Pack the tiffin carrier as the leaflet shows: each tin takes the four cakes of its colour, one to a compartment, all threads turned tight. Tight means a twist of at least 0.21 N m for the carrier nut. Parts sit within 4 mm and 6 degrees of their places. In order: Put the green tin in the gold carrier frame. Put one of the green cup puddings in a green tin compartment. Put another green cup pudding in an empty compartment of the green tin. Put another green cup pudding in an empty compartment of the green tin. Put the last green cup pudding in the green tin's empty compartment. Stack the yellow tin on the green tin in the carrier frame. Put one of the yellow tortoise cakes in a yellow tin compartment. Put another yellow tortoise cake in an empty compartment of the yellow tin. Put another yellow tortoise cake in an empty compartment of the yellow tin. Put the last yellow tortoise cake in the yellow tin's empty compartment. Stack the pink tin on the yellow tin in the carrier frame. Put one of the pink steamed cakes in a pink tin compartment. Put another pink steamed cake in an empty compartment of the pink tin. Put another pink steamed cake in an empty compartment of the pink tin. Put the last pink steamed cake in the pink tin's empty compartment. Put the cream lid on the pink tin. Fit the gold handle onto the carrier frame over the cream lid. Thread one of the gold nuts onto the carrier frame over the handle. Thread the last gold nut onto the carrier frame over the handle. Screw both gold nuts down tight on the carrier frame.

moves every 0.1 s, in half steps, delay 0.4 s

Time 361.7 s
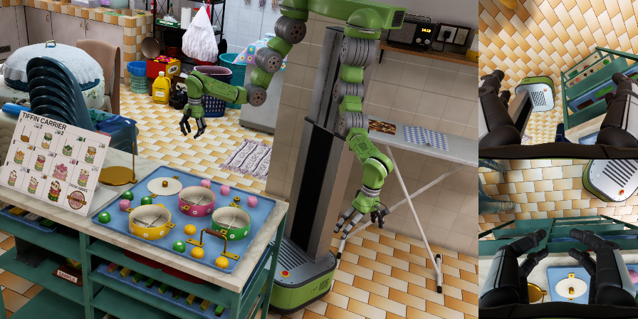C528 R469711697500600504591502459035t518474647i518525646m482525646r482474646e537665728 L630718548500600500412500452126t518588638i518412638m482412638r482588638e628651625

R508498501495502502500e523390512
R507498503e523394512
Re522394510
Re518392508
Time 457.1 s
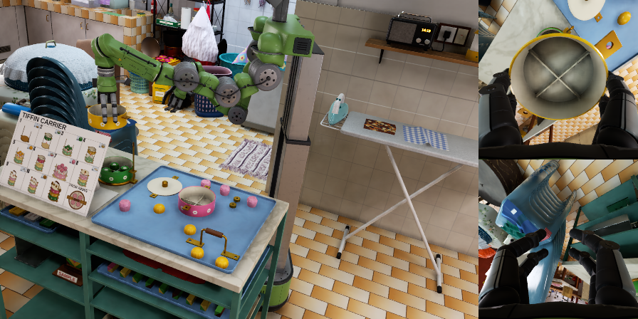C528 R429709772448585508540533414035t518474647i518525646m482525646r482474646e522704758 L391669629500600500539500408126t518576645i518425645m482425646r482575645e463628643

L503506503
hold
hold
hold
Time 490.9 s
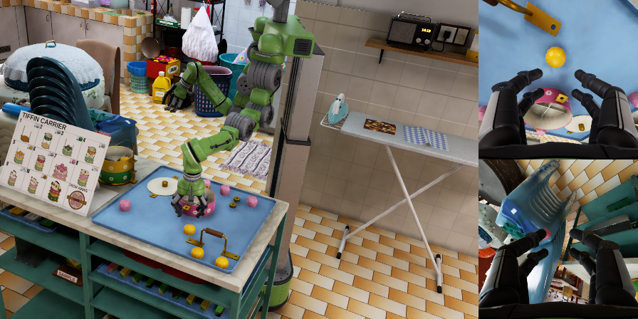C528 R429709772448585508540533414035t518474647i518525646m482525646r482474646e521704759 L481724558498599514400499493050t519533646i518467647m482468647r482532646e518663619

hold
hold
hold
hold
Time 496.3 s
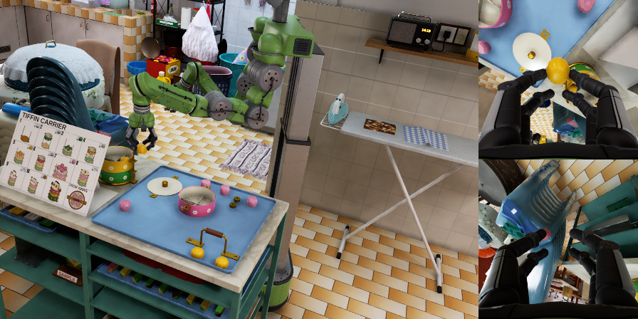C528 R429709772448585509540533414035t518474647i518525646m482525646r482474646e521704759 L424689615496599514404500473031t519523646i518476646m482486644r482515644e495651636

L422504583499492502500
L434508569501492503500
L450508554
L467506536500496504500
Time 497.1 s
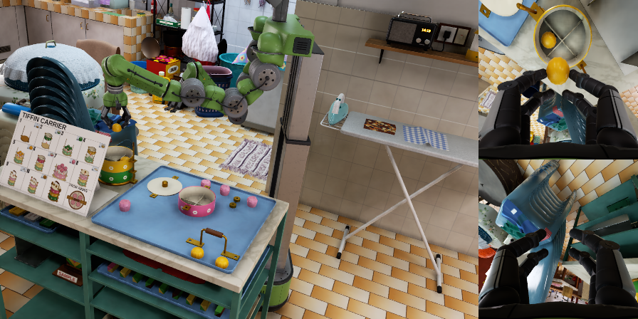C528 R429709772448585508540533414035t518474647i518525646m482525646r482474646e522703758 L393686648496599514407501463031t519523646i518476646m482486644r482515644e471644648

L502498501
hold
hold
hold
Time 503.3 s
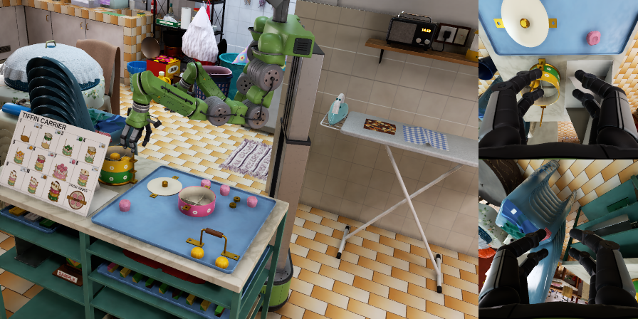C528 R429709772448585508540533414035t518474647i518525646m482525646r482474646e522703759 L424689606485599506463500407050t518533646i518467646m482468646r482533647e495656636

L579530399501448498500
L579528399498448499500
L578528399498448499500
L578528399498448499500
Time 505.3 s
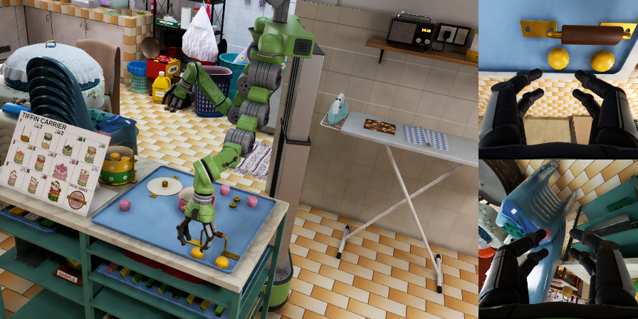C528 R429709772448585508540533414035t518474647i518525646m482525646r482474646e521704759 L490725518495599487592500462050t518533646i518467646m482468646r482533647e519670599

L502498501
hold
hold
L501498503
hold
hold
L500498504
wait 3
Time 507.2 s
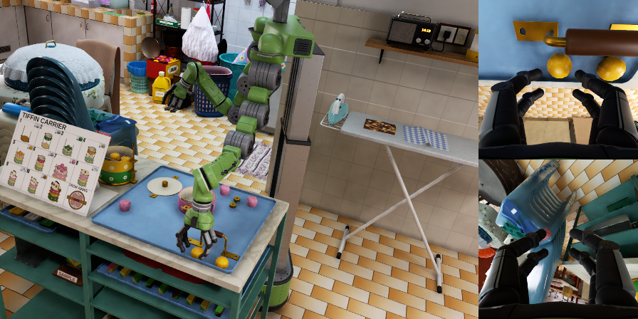C528 R429709772448585508540533414035t518474647i518525646m482525646r482474646e521704759 L489734518494599487592500462050t518533646i518467646m482468646r482533647e519673599

Lt500499500i500501500
Lt500497498i500506498m500502499r500498499
Lt500495498i500510497m500502499r500497498
Lt500494498i500509497r500498498
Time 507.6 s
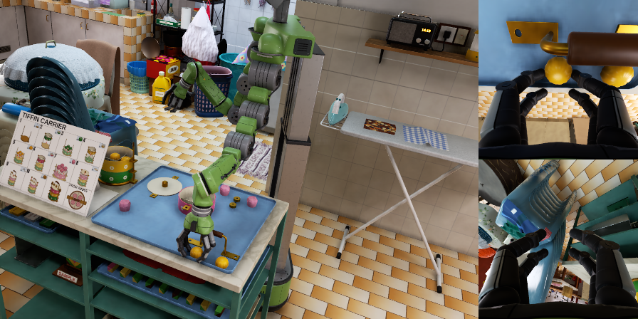C528 R429709772448585508540533414035t518474647i518525646m482525646r482474646e521704759 L489736518494599486593500462037t518526647i518473647m482476646r482524647e519674600

Lt500492499i500511498m500504499r500496499
Lt500492498i500510498
hold
hold
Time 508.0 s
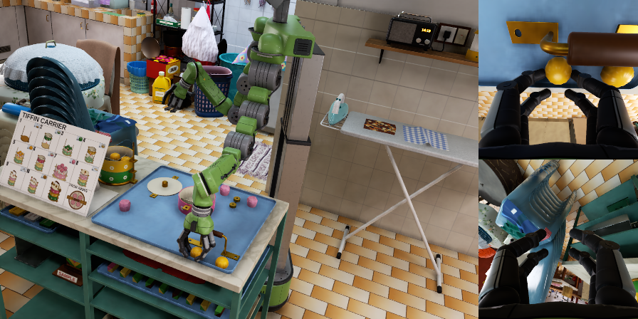C528 R429709772448585508540533414035t518474647i518525646m482525646r482474646e521704759 L489737518494599486593500462035t518525647i518474647m482481645r482518645e519674600

R501488503e500488500 L502488501e500488500
R501472503e500472500 L502472501e500472500
R502460501e500460500 L502456501e500458500
R504458502e501458498 L503454503e500456500
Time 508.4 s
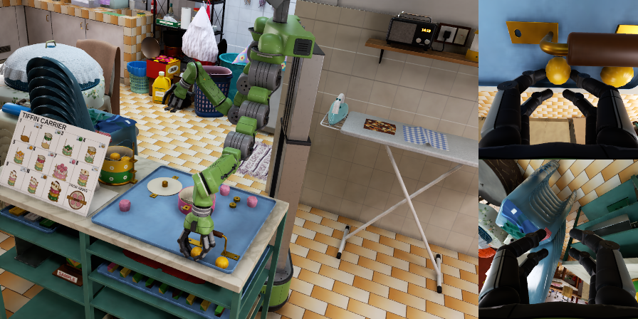C528 R429709772448585508540533414035t518474647i518525646m482525646r482474646e521704759 L490737518494599486593500462033t518524646i518475647m482484645r482515645e519674600

R503466503e500464500 L503464503e500464500
R503482503e500480500 L503480503e498480499
R502496501 L501494503
hold
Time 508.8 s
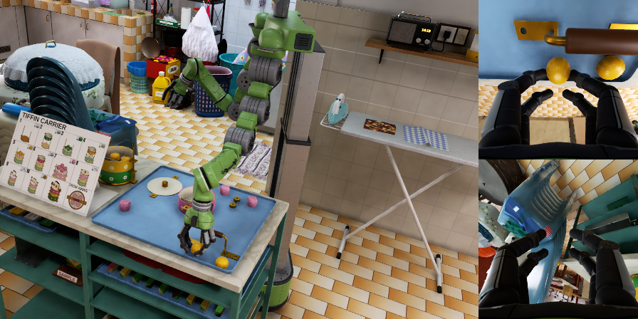C528 R429703772448585508540533414035t518474647i518525646m482525646r482474646e521699759 L489730518494599486593500462032t518523646i518476647m482484645r482515645e519669600

hold
hold
L501482503
L499464506
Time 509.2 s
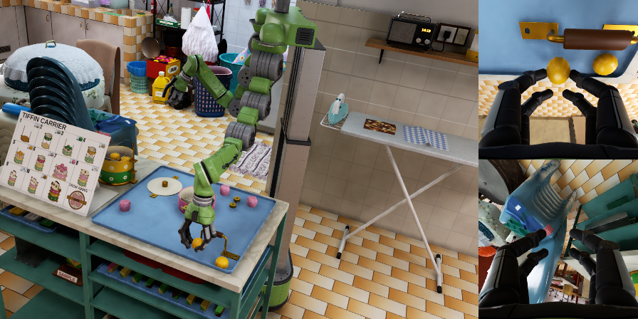C528 R429700772448585508540533414035t518474647i518525646m482525646r482474646e521694759 L490727518494599486593500462031t518523646i518476647m482484645r482515645e519664600

L492436514500502500500
L480414526500506500500
L457408547500510500500
L439420569500514500500
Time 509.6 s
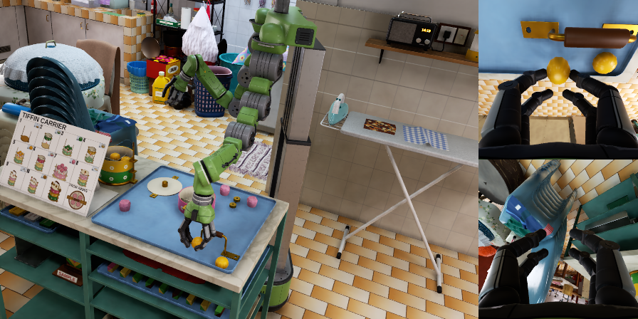C528 R429699772448585509540533414035t518474647i518525646m482525646r482474646e521694759 L489725518494599486593500462031t518523646i518476647m482484645r482515645e519664600

L424434582501516498500
L419444589503518499500
L417448590503518499500
L418450591502518501500
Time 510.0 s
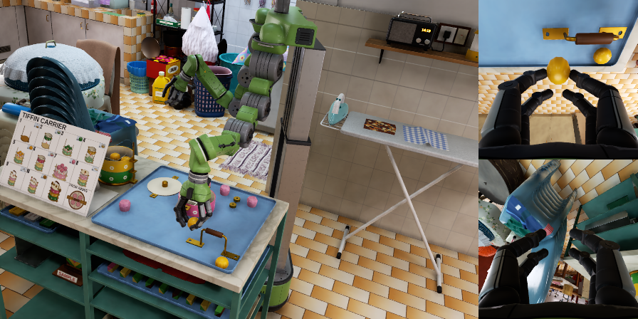C528 R429699772448585509540533414035t518474647i518525646m482525646r482474646e521694759 L483708525493599486591500457031t518523646i518476647m482484645r482515645e517663603

L418450593502518501500
L418448593503518499500
L416448592503518499500
L416448592502518501500
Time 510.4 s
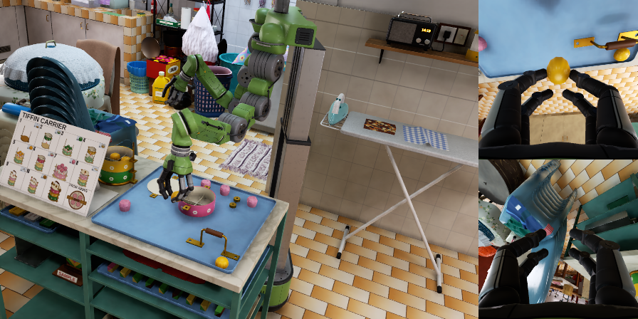C528 R429699772448585509540533414035t518474647i518525646m482525646r482474646e521694759 L465697544492599486584499446031t518523646i518476647m482484645r482515645e511662612

L418450591502518501500
Re498500499 L418448591502518501500e461452533
L418448591500518500500e458448532
Re502498501 L420448592500518500500e458444532
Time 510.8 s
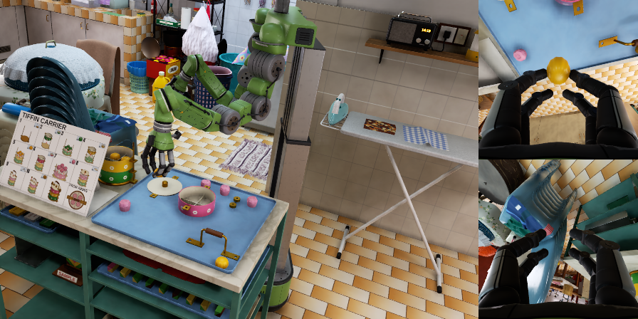C528 R429699772448585509540533414035t518474647i518525646m482525646r482474646e521694759 L447686563491599488577499436031t518523646i518476647m482484645r482515645e504657619

L418450591502518501500e454450530
Re500500500 L418456591502518501500e450456528
L418466593501520503500e445468530
L416480596501520503500e444478532
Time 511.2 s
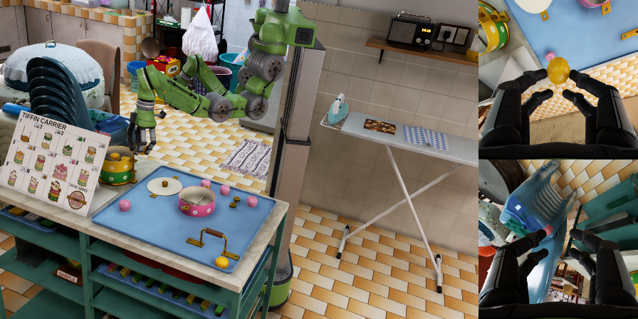C528 R429699772448585508540533414035t518474647i518525646m482525646r482474646e521694758 L429676582490599489568499426031t518523646i518476647m482484645r482515645e495648626

L415502594499518502500e445486535
L416522592499518502500e446498537
L423546586501518503500
L430562579501516503500
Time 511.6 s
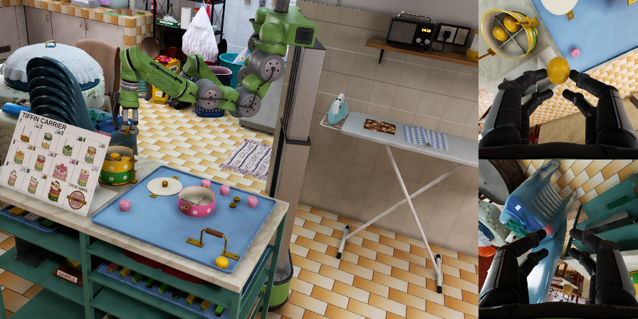C528 R429700772448585508540533414035t518474647i518525646m482525646r482474646e522694758 L411668601488599491557500418031t518523646i518476647m482484645r482515645e485639633

L443560565501512503500
L456552550501510503500
L469536535500508504500
L481524522
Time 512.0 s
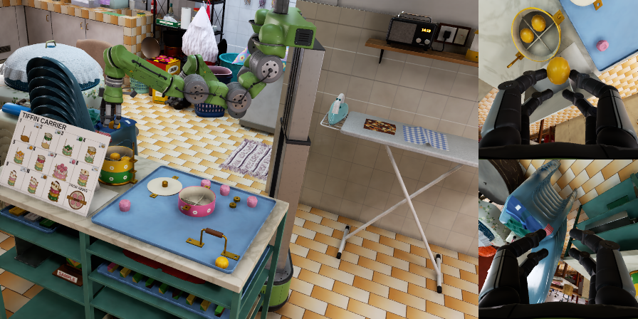C528 R429699772448585508540533414035t518474647i518525646m482525646r482474646e521695759 L393675620488599493546499411031t518523646i518476647m482484645r482515645e473637640

L491512511501502503500
L498506505499502502500
hold
L502500501
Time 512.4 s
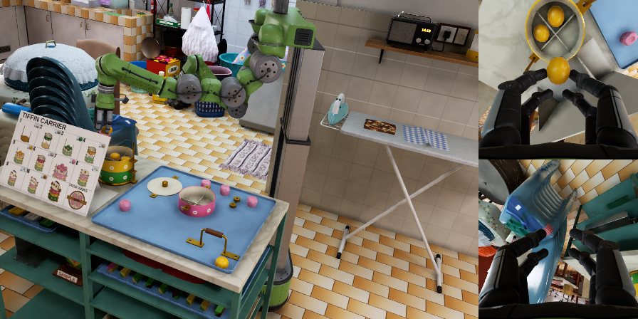C528 R429699772448585508540533414035t518474647i518525646m482525646r482474646e521695759 L384685630487599494540499408031t518523646i518476647m482484645r482515645e467640646

hold
hold
L504498500
hold
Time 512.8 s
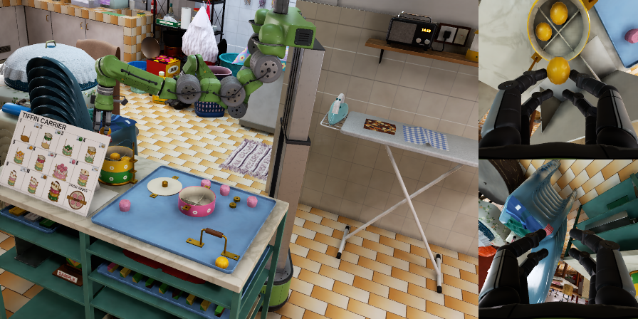C528 R429699772448585508540533414035t518474647i518525646m482525646r482474646e521695759 L383686631486599494539499408031t518523646i518476647m482484645r482515645e466640646

hold
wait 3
L504498500
L505498498
hold
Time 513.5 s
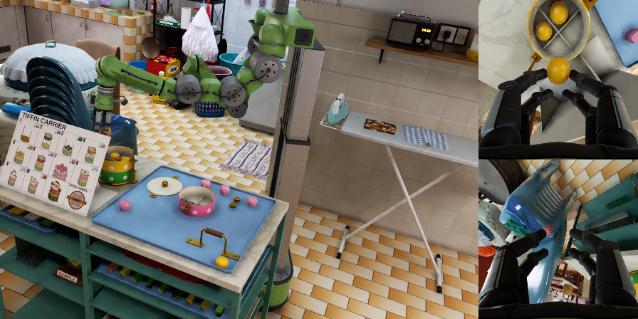C528 R429699772448585508540533414035t518474647i518525646m482525646r482474646e521695759 L383686631486599494539499408031t518523646i518476647m482484645r482515645e466640646

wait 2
L502512501
L499530502
L499558502502500501500
L499580502
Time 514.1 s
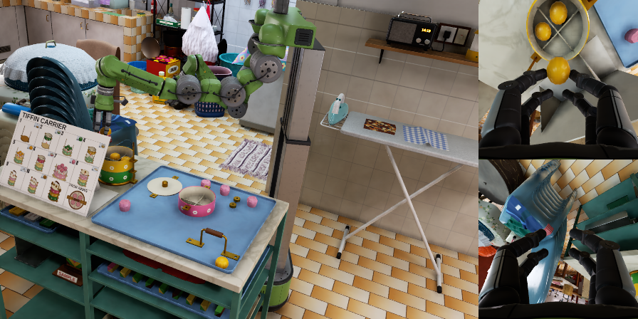C528 R429699772448585508540533414035t518474647i518525646m482525646r482474646e521695759 L383686631486599494539499408031t518523646i518476647m482484645r482515645e467641646

L500596500
L502598501
L504584500
L506566501
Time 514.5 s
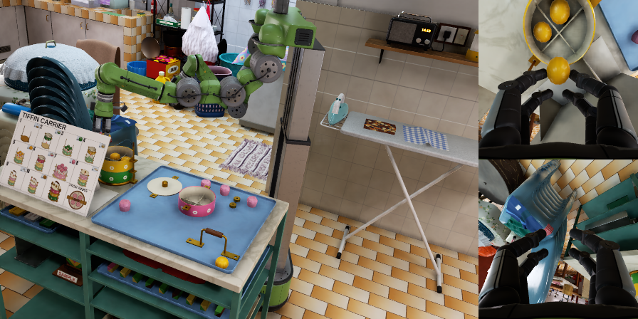C528 R429699772448585508540533414035t518474647i518525646m482525646r482474646e521695759 L382696631486599494539500408031t518523646i518476647m482484645r482515645e467643646

L508546501
L507534503t500496499i500507498
L505516502t500499500i500502500
Lt500501500i500499500m500499500r500501500
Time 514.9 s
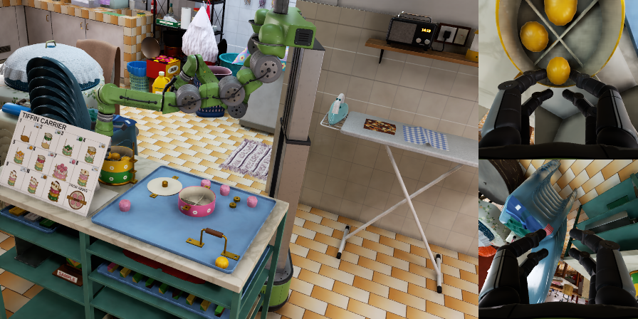C528 R429699772448585508540533414035t518474647i518525646m482525646r482474646e521695759 L382715631487599494539500408031t518523646i518476647m482484645r482515645e467650646

L503498499t500501500m500498500r500502500
Lt500502500i500498500m500497500r500503500
Lt500502500i500498500m500497500r500503500
Lt500505500i500495500m500492501r500508501
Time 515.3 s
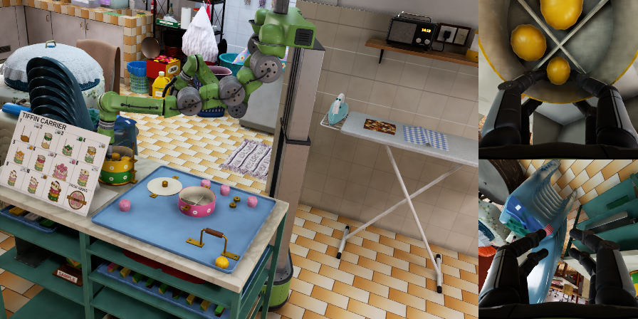C528 R429699772448585508540533414035t518474647i518525646m482525646r482474646e521695759 L383721632486599494539500408032t518524647i518476647m482484645r482515645e468653647

Lt500505500i500495500m500491501r500510501
Lt500503500i500495500m500492502r500509502
L504498502m500494501r500506501
Lt500503501i500494500
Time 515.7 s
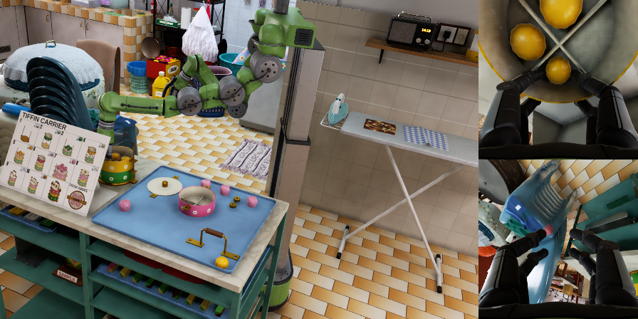C528 R429699772448585508540533414035t518474647i518525646m482525646r482474646e521695759 L383721631486599494539500408037t518526647i518473647m482481645r482518645e468653646

Lt501504500r500502500
Li500493499
Lt501505501i500493500
Lt500506501
L504496502i500492500
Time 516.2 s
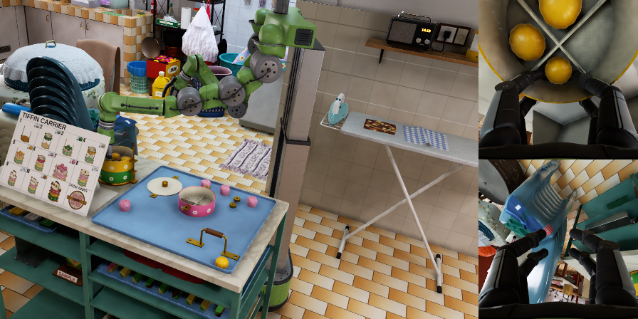C528 R429699772448585508540533414035t518474647i518525646m482525646r482474646e521695759 L383721631486599495538501408040t518528646i518472646m482471646r482529646e468653646

L504490502t501507501i500491500
L504480502
L504456502t501508501i500491501
L504432502t500508501i500489501m500497500r500503500
L504406502t500501500
L504384500t500497500i500502500
L515376491499498497500i500507499
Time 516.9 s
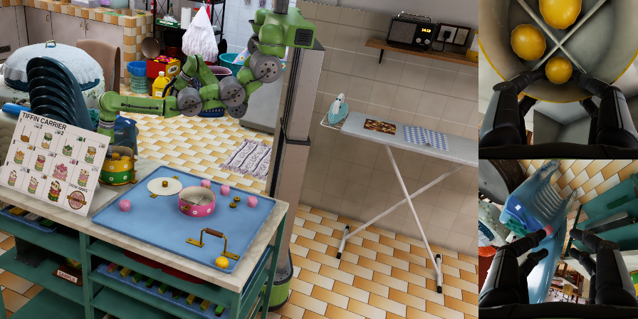C528 R429700772448585508540533414035t518474647i518525646m482525646r482474646e521695759 L382720631485599495538501408044t519530646i518470646m482470646r482529646e468653646

L528378477499496497500i500507500
L548392456501492498500
L565408437501490498500
L578422427501488498500
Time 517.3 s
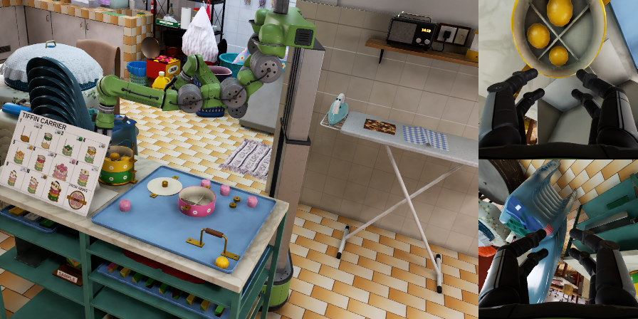C528 R429699772448585508540533414035t518474647i518525646m482525646r482474646e521695759 L383701632485599495539501408058t519535647i518460647m482468646r482532646e468649646

L582432423499486497500
L587456416500486496500
L591482413500484496500e554486467
L594510410502484496500e559504469
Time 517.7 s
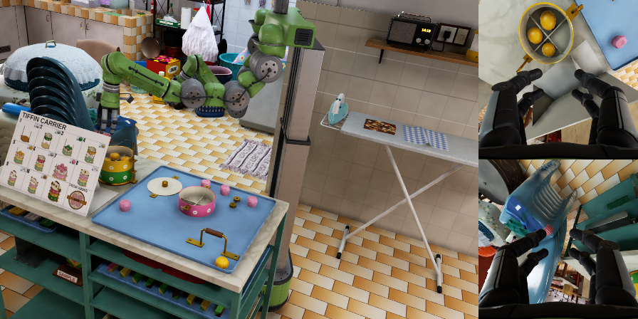C528 R429700772448585508540533414035t518474647i518525646m482525646r482474646e521695759 L391678623485599494543501410050t519533647i518467647m482468646r482532646e472643642

L593528412501484498500e557522470
L593540412499484497500e553534473
L591542413499484497500e553532475
L591542413499486497500
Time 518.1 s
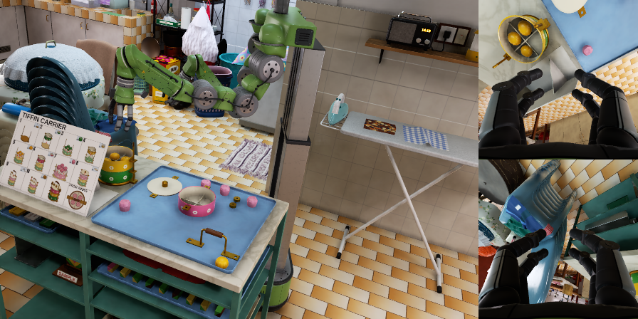C528 R429699772448585508540533414035t518474647i518525646m482525646r482474646e521694759 L409669606486599492552501415049t519533647i518467647m482468646r482532646e483641636

L593542414499486497500
L592540416499484497500
L592542416501484498500
L590542415500484500500
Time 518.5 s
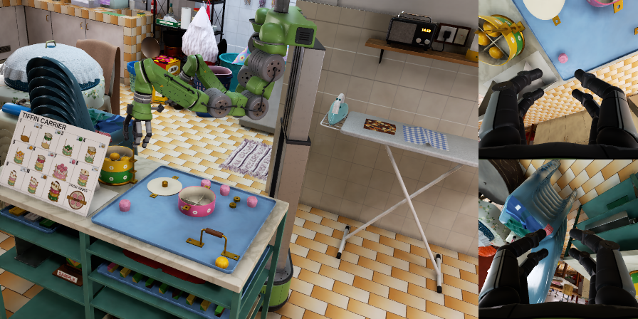C528 R429699772448585508540533414035t518474647i518525646m482525646r482474646e522694759 L428676587487599491562501421049t519533647i518467647m482468646r482532646e496647630

L590540415498484499500
L589540417498486499500
L589540417498486499500
L589538417498484499500
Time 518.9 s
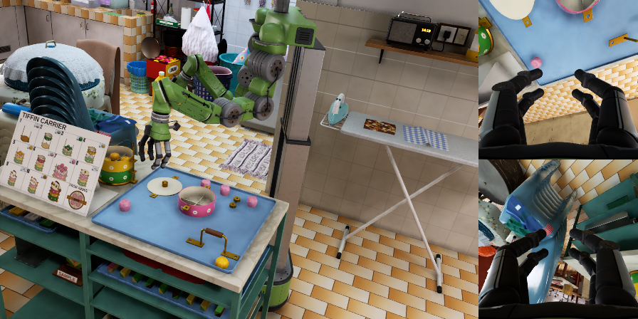C528 R429699772448585508540533414035t518474647i518525646m482525646r482474646e521694759 L448685569489599490570501429049t519533647i518467647m482468646r482532646e506653624

L589538417498484499500
L590540420498486499500
L591540418498486499500
L589538417497484501500
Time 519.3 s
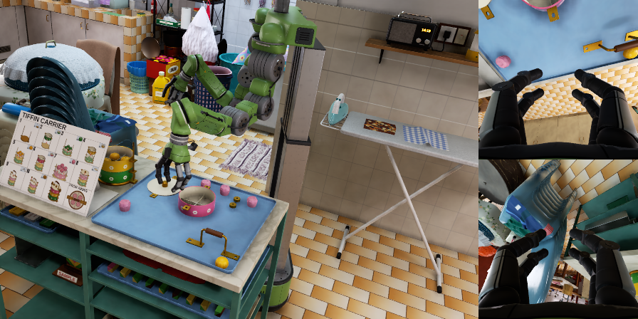C528 R429699772448585508540533414035t518474647i518525646m482525646r482474646e521694759 L466694551490599489577501437049t519533647i518467647m482468646r482532646e513658618

L589540417497484501500
L585548422498486499500
L578556427498486499500
L560558443496488500500
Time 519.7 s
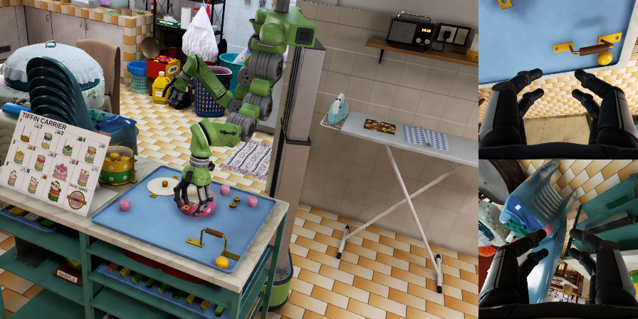C528 R429699772448585508540533414035t518474647i518525646m482525646r482474646e521694759 L485703533492599489584501445049t519533647i518467647m482468646r482532646e519660609

L541556461496492500500
L525544478
L516530488498498499500
L510516493
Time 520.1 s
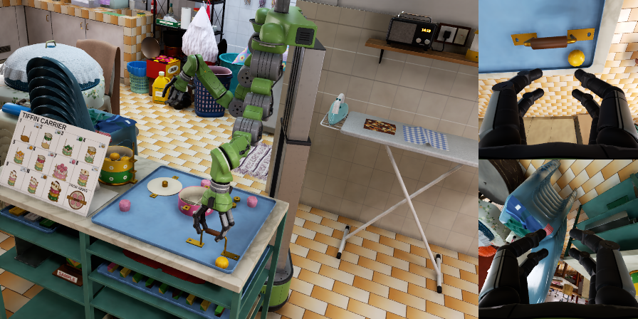C528 R429699772448585508540533414035t518474647i518525646m482525646r482474646e521694759 L503714515493599489589501455049t519533647i518467647m482468646r482532646e526658598

L505506498
hold
hold
hold
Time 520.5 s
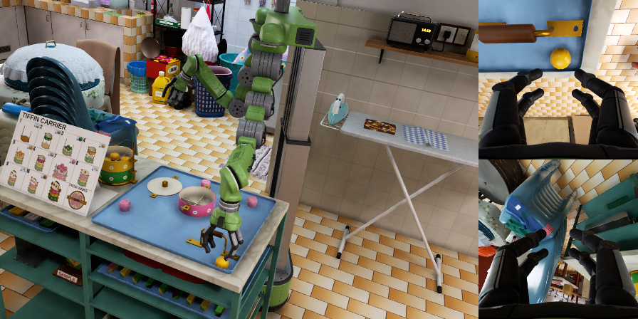C528 R429699772448585508540533414035t518474647i518525646m482525646r482474646e521694759 L510724509494599487591500458049t519533647i518467647m482468646r482532646e528658593

hold
hold
L502498501
L502500501
L501508503
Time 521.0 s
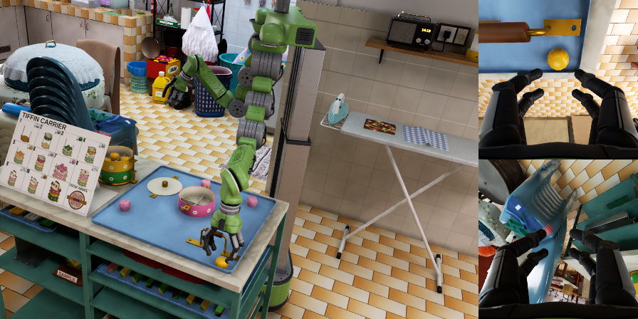C528 R429699772448585508540533414035t518474647i518525646m482525646r482474646e521694759 L511725509494599487591500458049t519533647i518467647m482468646r482532646e528658593

L500520504
L500534504497498501500
L501542503
L501538503
L501526503t500496500i500503500m500502500r500497500
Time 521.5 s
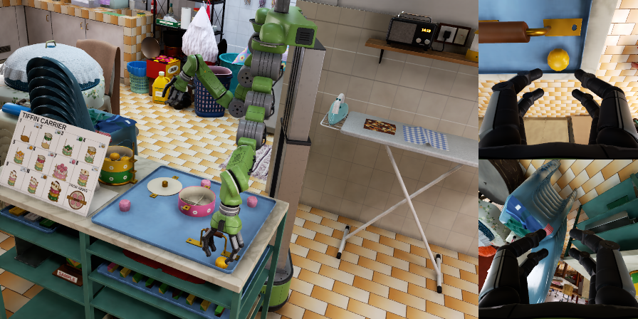C528 R429699772448585508540533414035t518474647i518525646m482525646r482474646e521694759 L510727509494599487591500458049t519533647i518467647m482468646r482532646e528658592

L503516503t500491500i500509500m500508500r500492500
L502504501t500487500i500512500m500512500r500488500
L502500501t500487499i500512499m500512500r500488500
Lt499497499i500503499m500504500r500496500
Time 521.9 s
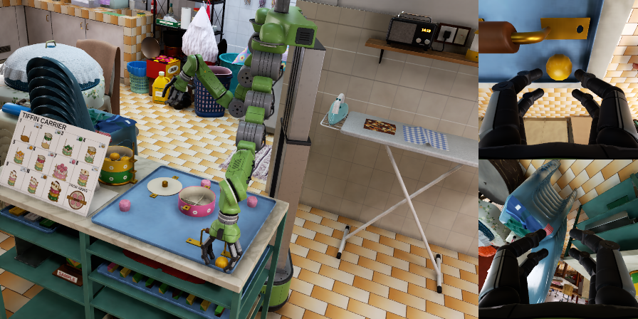C528 R429699772448585508540533414035t518474647i518525646m482525646r482474646e521694759 L510735509494599486591500459049t519532647i518468647m482468646r482532646e528660592

Lt499495498i500508498m500502499r500498499
Lt500494497i500511496m500502498r500497498
Lt500491498i500513497m500505498r500495498
Lt500491498
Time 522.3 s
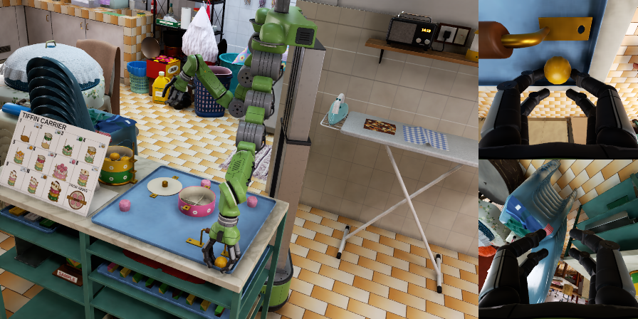C528 R429699772448585508540533414035t518474647i518525646m482525646r482474646e521694759 L510737509494599486591500459036t519524648i518472648m482479646r482520647e528660592

hold
hold
hold
hold
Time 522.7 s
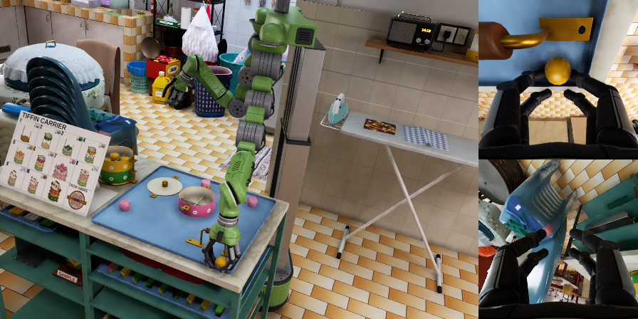C528 R429699772448585508540533414035t518474647i518525646m482525646r482474646e521694759 L510737509494599486591500459034t518524647i518474647m482483645r482517645e528660592

L500498504
hold
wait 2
L501484503
L500464504
